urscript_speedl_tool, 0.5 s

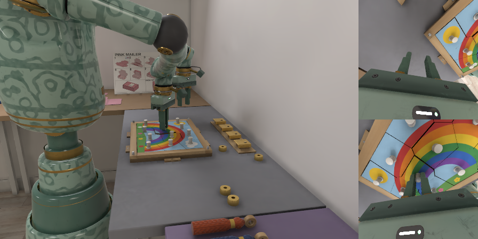R -61 313 954, -1 100 1, -38 0 -93, 14. L 16 272 1149, -1 100 -1, -73 -1 -68, 36. Base. Camera 357, 0 29 96, 100 1 0

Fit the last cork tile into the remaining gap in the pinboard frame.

speedl(in_tool([0.001, -0.001, 0.005, 0.00, 0.00, 0.00]), a=5) # right
rq_move(172) # right
speedl(in_tool([0.000, 0.000, 0.000, 0.00, 0.00, 0.00]), a=5) # left
rq_move(172) # left
set_base([0.000, 0.000, 0.000])
